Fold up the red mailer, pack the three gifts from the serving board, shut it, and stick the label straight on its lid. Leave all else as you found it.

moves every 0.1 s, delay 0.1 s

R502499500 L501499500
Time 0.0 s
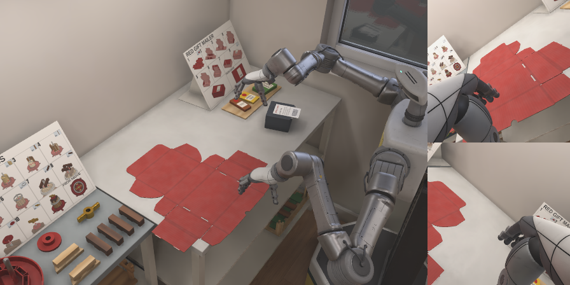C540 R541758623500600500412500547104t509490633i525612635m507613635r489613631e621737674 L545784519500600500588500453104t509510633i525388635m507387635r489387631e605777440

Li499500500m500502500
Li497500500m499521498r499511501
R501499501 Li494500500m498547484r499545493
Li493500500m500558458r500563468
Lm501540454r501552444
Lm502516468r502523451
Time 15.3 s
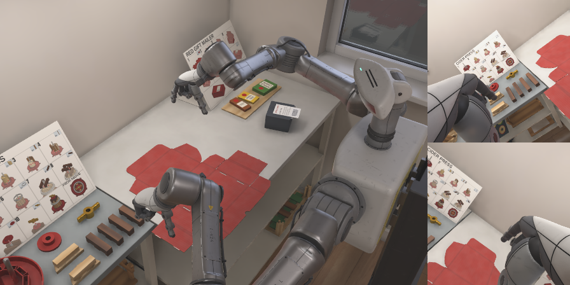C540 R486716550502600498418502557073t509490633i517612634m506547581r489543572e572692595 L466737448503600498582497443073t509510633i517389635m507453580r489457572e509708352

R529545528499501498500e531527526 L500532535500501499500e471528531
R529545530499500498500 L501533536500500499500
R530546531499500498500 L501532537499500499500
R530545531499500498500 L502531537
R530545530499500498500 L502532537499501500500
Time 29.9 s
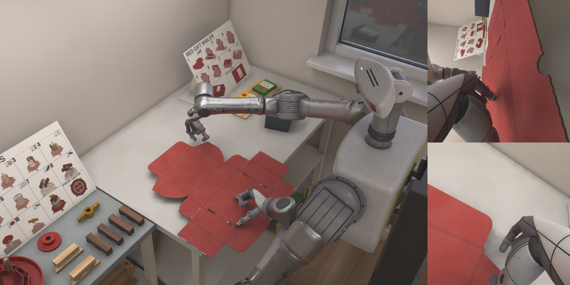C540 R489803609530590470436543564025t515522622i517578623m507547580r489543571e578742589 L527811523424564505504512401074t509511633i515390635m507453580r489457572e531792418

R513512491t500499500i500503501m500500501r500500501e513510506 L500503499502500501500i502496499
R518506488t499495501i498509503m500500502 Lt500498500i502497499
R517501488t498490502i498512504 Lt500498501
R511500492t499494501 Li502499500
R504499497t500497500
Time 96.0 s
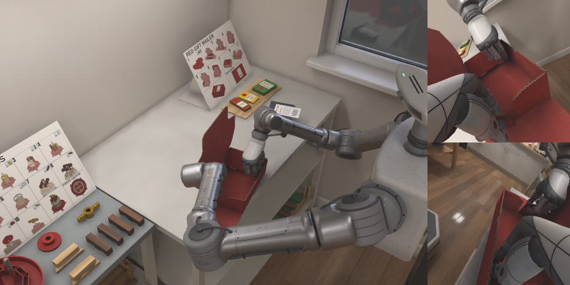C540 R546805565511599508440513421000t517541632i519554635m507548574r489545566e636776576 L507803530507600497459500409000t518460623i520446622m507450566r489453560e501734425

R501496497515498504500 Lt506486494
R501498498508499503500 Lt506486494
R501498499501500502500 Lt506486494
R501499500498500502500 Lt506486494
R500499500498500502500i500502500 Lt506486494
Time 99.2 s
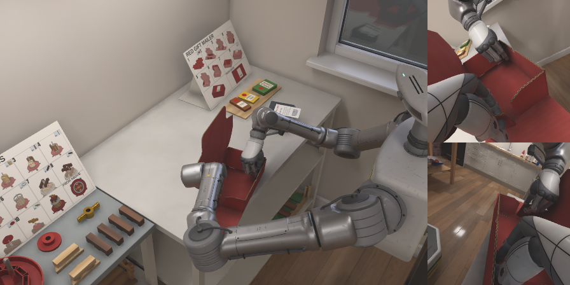C540 R546807565516598487439500421000t517541632i520553635m507548574r489545566e634774576 L507803530507600497459500409000t518460624i520446622m507450566r489453560e501734424

R500497501502496500500i500503500 Lt507486494
R497491505507484500500t500500501i499505501m500499502r500499502 Lt507486494
R494484509511476501500t500496501i499510502m500499505r500499504 Lt507486494
R492481511511479501500t499491501i498519503m500500506r500499505e476471516 Lt507486494
R491482511510487501500t498491501i498515501e483473516 Lt507486494
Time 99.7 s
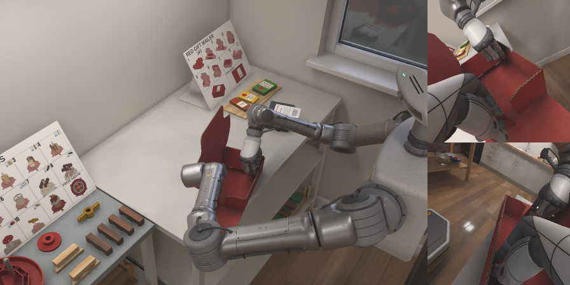C540 R544803568517599502458508409000t517540633i519557636m507547577r489544569e626766581 L507803530507600497459500409000t518460623i520446622m507450566r489453560e501734424

R490482511509497502500i499509499e489479513 Lt507486494
R490484511508504502500t500499501i500499498m500500501e492487507 Lt507486494
R490485511507506503500t499497501i499501499 Lt507486494
R491486510507505503500t499494501i499505500 Lt507486494
R495489508505502503500t499491501i499507500 Lt507486494
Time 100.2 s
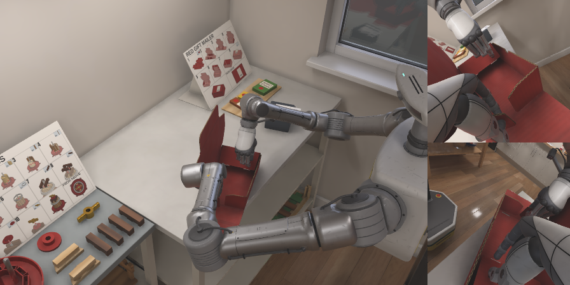C540 R539795574514598515460520411006t516535634i517567636m507547580r489543571e623760585 L507803530507600497459500409000t518460623i520446622m507451566r489453560e501734424

R498493507504500502500 Lt507486494
R500495506503499502500t499497500 Lt507486494
R500495506502500502500t500500499i499502500 Lt507486494
R501497505500500502500t500498499i499505499 Lt507486494
R502499504498500502500t499495500i499509499 Lt507486494
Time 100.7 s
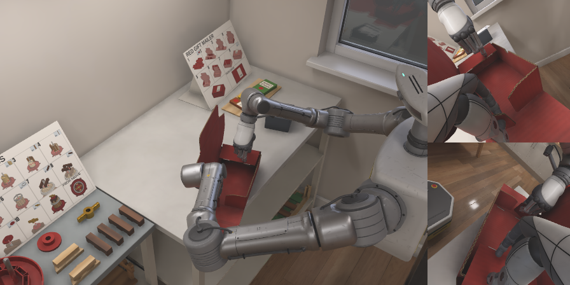C540 R537791579510597522457524413018t515527634i516574636m507547580r489543571e623757587 L507803530507600497459500409000t518460623i520446622m507451566r489453560e501734424

R503500504497500502500t499491500i500513499 Lt507486494
R503500504496500502500t499491500i500514499 Lt507486494
R503500503496500502500 Lt507486494
R503500503496500502500i500505500 Lt507486494
R503499504497500502500i500501500 Lt507486494
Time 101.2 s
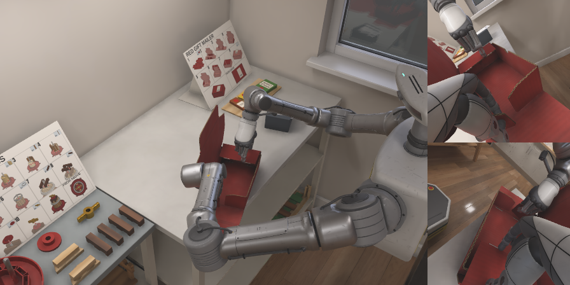C540 R538791580506599516457517411036t513517634i516591634m507547580r489543571e626758587 L507803530507600497459500409000t518460623i520446622m507451566r489453560e501734424

R503500504496500501500i500498500 Lt507486494
R503500504496500501500i500496500 Lt507486494
R502500504497500501500i500495501 Lt507486494
Ri500494501 Lt507486494
Ri501493500 Lt507486494
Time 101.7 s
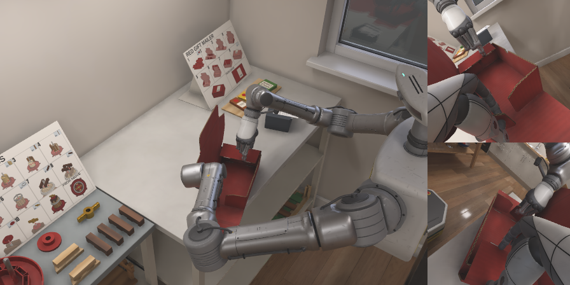C540 R538791582504599510457511411037t513516634i516591635m507547580r489543571e627758588 L507803530507600497459500409000t518460623i520446622m507451566r489453560e501734424

Ri501492500 Lt507486494
Ri501491500 Lt507486494
Ri501491500 Lt507486494
Ri501490500 Lt507486494
R502500501i501489500 Lt507486494
Lt507486494
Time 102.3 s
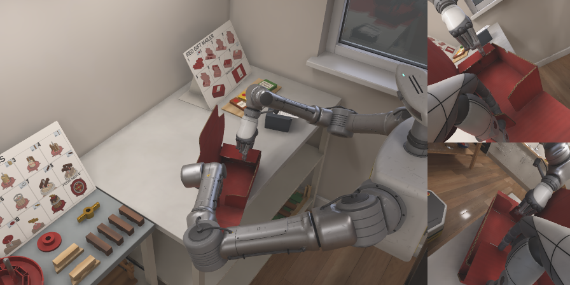C540 R538791582504599509457510410036t513516634i516589636m507547580r489543571e627758588 L507803530507600497459500409000t518460623i520446622m507451566r489453560e501734424

Ri501489499 Lt507486494
Ri501488499 Lt507486494
Lt507486494
Lt507486494
R502501502500500500500t499495500i501493500 Lt507486494
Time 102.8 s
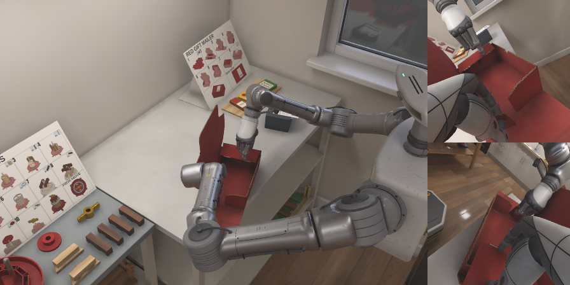C540 R538791582504600509457510410035t513516634i516588636m507547580r489543571e627758588 L507803530507600497459500409000t518460623i520446622m507451566r489453560e501734424

R503501503t499492500i502498500 Lt507486494
R503501504500500500500t498490500i502503500 Lt507486494
R503501505499499500500t499490500i502507501 Lt507486494
R503501504i501507501 Lt507486494
R502501503499499500500i501507500 Lt507486494
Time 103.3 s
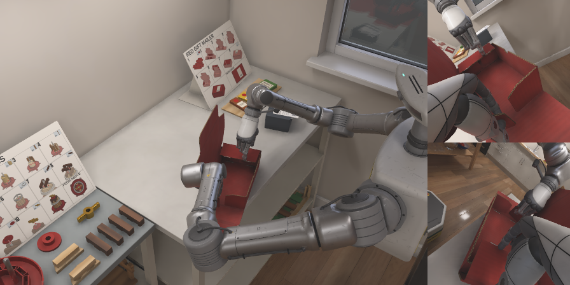C540 R539791584503600507457508410050t511504634i517594636m507547580r489543571e628758588 L507803530507600497459500409000t518460623i520446622m507451566r489453560e501734424

R502501502499499501500i501506500 Lt507486494
R502501503499499501500i501505499 Lt507486494
R502502503497499501500i500504499 Lt507486494
R501504502491498503500i500503499 Lt507486494
R500507502486497505500 Lt507486494
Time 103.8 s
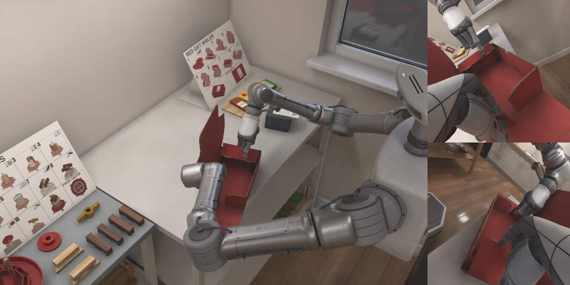C540 R539792585501600503458503409056t511502634i517601635m507547580r489543571e629758589 L507803530507600497459500409000t518460623i520446622m507451566r489453560e501734424

R500508503483497507500 Lt507486494
R500507502485497506500t500502500i499497500 Lt507486494
R500504500490498504500t501506500i499493500 Lt507486494
R499501498495499502500t501509500i499489500 Lt507486494
R498500497498499501500t502510500i500488500 Lt507486494
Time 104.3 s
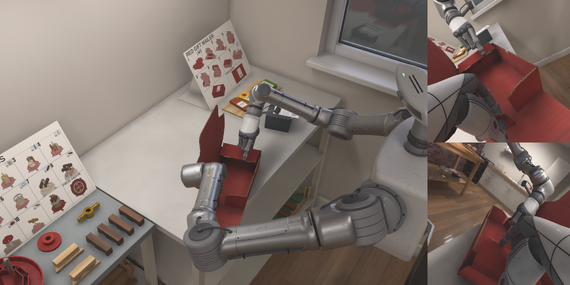C540 R539795585493597478464477410051t511506634i516598635m507547580r489543571e628760587 L507803530507600497459500409000t518460623i520446622m507451566r489453560e501734424

R498499497499499500500t500503500i500495501m500500499 Lt507486494
R499499497498499500500t500507500i501490501m500500497r500500498 Lt507486494
R499500497498499501500t500511500i501487500m500500496r500500497 Lt507486494
R498500497498499501500t501512499r500500497 Lt507486494
R498500497498499501500t501512499m500500497r500500497 Lt507486494
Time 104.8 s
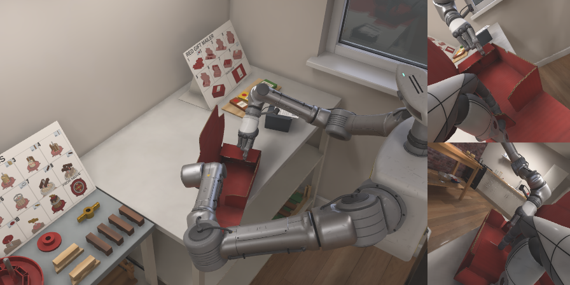C540 R538795584492596475465473410043t512510634i516591636m507547577r489543569e626760586 L507803530507600497459500409000t518460623i520446622m507451566r489453560e501734424

R498500497498499501500t501512499m500500497r500500497 Lt507486494
R499500498498499501500t501512499m500500497r500501497 Lt507486494
R499499499497500501500t501512499m500500497r500501497 Lt507486494
R499499500497500501500t501512500m500500497r500501497 Lt507486494
R499499501497500501500t501512500m500500497r500501497 Lt507486494
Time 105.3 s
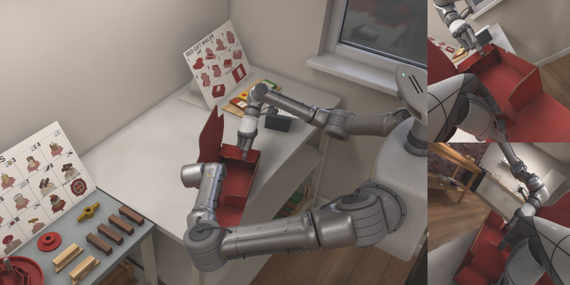C540 R537795584491595471466470411043t512510633i516591636m507547573r489544564e625759586 L507804530507600497459500409000t518459623i520446622m507451566r489453560e501734424

R499499501497500501500t500512500m500500497 Lt507486494
R499500501497500501500t501512499m500501497r500501498 Lt507487494
R500499501t501512499r500501499 Lt507487494
R500499500498500501500t501512499r500501499 Lt507487494
Rt501512500 Lt507487494
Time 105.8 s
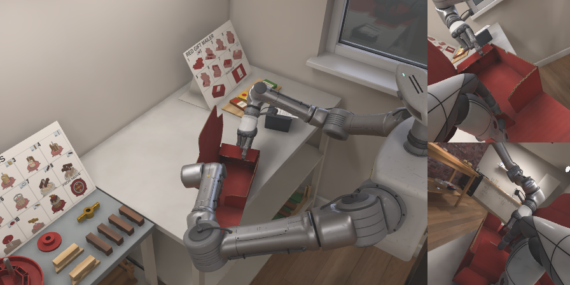C540 R536795585490594467467465412043t512510634i517591636m507548568r489546561e624759586 L507804530507600497459500409000t518459623i520446622m507451566r489453560e501734424

Lt507487494
R500499499 Lt507487494
Rt502520498i501483498m500500501r500500501 Lt507487494
R499500499500499500500t503535494i502468494m500500502 Lt507487494
Rt505548488i504455487m500500501 Lt507487494
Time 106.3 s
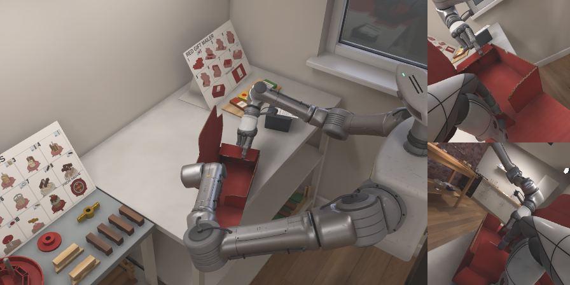C540 R536795585489593466468464412042t512511634i517590636m507548569r489546561e623758586 L507804530507600497459500409000t518459623i520446622m507451566r489453560e501734424

R498499498501499500500t505547487i504454486 Lt507487494i501509495
Rt505547487i505453486m500500499r500500499 Lt507487494
R499499498t504545487 Lt507487494
R500500499500499499500t503532487i506471487m500500499 Lt507487495i502508496
R500500499t500520493i503481493m500501499 Lt507487494
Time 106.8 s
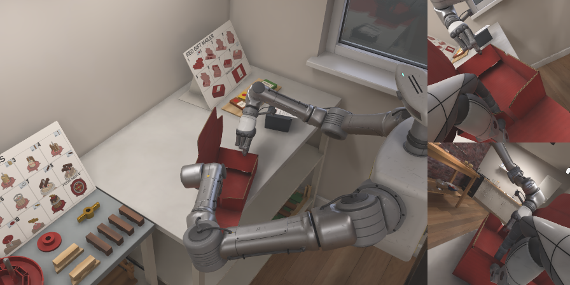C540 R535795584490594467469465412000t517540629i518562631m507548568r489546560e622757586 L507804530507600497460500409000t518459623i520445622m507451566r489453560e501734424

R500500499t499512498i502488497m500501499r500501499 Lt507487494i502509495
R500500499t498503500i501495499m500501499 Lt507487494
Rt497497501i500499500 Lt507487494i501510494
Rt497494502i500502501 Lt507487494
Rt497493502i499505501m500499501r500499501 Lt507487495i501509495
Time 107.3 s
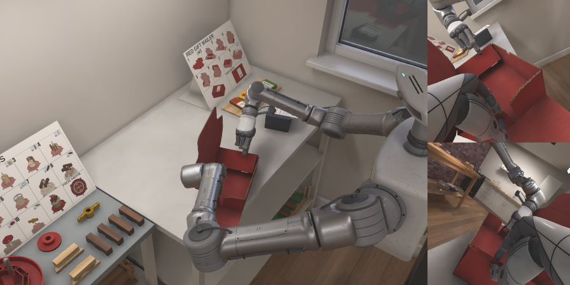C540 R535794584491594466469465411004t517537632i517565633m507549567r489547559e621757586 L507804530507600496460500409000t518459623i520446622m507451566r489453560e501734424

Rt498494501i500506501m500499502r500499502 Lt507487495i502508496
Rt499494502i499506502m500498513r500496511 Lt507487494i502509495
Rt499492501i499509502 Lt507487495
Rt499493501i499510502 Lt507487495i499511494
Ri499508500r500500503 Lt507486495i497511493
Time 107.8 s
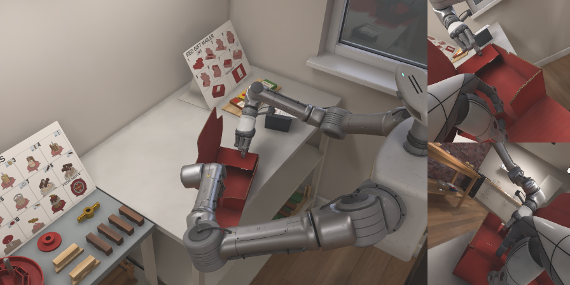C540 R535795584491594467469465411018t515527634i516576636m507547579r489543570e621757586 L506804530507600497460500408000t518460623i525445623m507451566r489453560e501734424

Lt507486494
Lt507487494
Ri500499500 Lt507487494i500510494
Lt507487494
R500499497502500500500t500499500 Lt507487495
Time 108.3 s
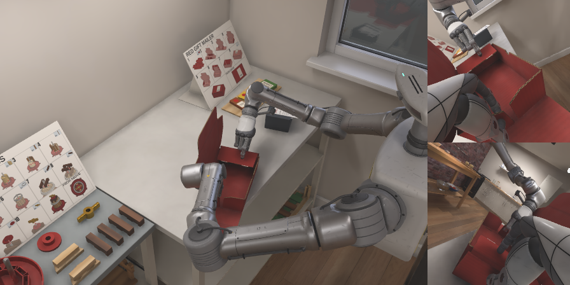C540 R535795585491594467469465411024t514524634i516582636m507547580r489543571e621757586 L507804530508600496459500409000t518459623i521446622m507451566r489453560e501734424

R498500490506501500500i501498500 Lt507487495i502509495
R496502486512502499500i501498500 Lt507487495
R496504487520502497500i500498500 Lt507487494i501510494
R498506490526501496500i500498500 Lt507487495i499511493
R499508493529500494500i500498500 Lt507487495i499511493
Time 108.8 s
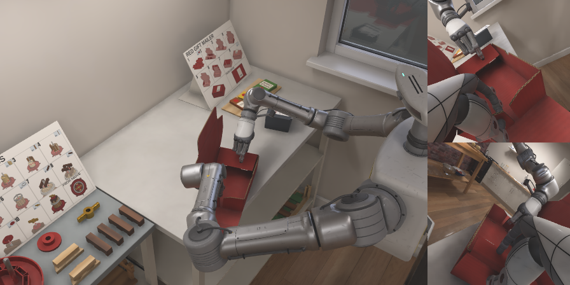C540 R534797581494600493466491406024t514522634i516579636m507547580r489543571e624760585 L507804530507600496460500409000t518459623i520446622m507451566r489453560e501734424

R499510494527499494500t500501499 Lt507487495i502509495
R499513495522497496500 Lt507487494i502508495
R500515496516495498500t501509498i501492498m500500499r500500499 Lt507487495i501510495
R501513499509495500500t501509499m500500498r500501498 Lt507487495i498511493
R502509500505496500500t500509499i500493499r500501497 Lt507487495
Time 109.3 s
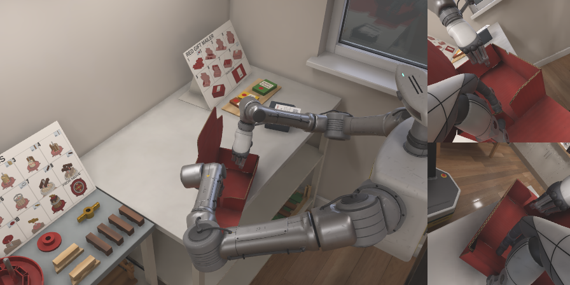C540 R533803580498596528472526408019t514525634i517573634m507547579r489543570e623760584 L507804530507600496459500409000t518459623i522446623m507451566r489453560e501734424

R502505500t500509499m500500498 Lt507487495
R501502500t500510498i500495499m500500498r500500498 Lt507487495i500510494
Rt501512498i501494499m500500498 Lt507487495
R501500500t500512498i501493499r500500499 Lt507487495
Rt500513497i501492498m500500499r500500499 Lt507486494i497511492
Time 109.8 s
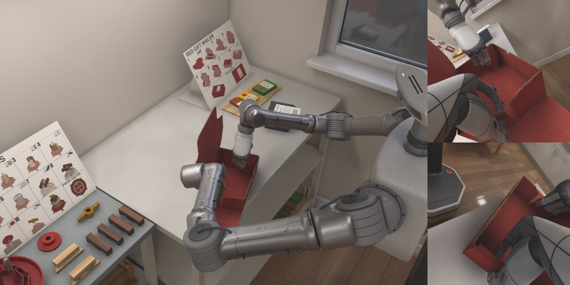C540 R533805581498595530473528408013t515529633i517569634m507547576r489544568e623760584 L506804530507600496460500409000t518460623i525446623m507451566r489453560e501734424

R501499500499500501500t500514497i501490498m500500499 Lt507486494
R501499501498500501500t500516496i501489497r500500499 Lt507486494
R501498501497500501500t500516496i501488497m500500499 Lt507486495i500510494
R501498501496500501500t501517496i502485496 Lt507486495
R501498501496500501500t500518495i502484495m500500499r500501499 Lt507486495i501508496
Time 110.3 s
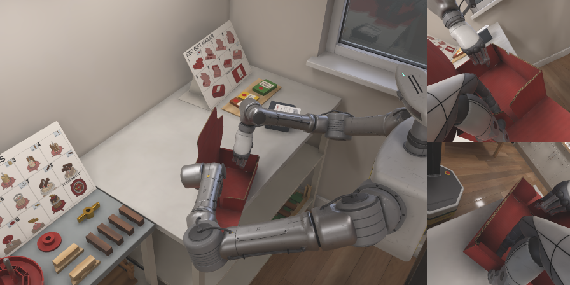C540 R534804581497597526473524407010t516532634i517569635m507547574r489544566e624760585 L507804530507600496460500409000t518460623i520446622m507451566r489453560e501734424

R501498501497500501500t501519494i503482494 Lt507486495
R502497501497500501500t501520494i503481494 Lt507487494
R502497502497500501500t500521493i503480493m500501499r500500499 Lt507487494
R502497502497500501500t500522493i503479493 Lt507487495i502509495
R501498502497500501500t500522492i504477491 Lt507487495
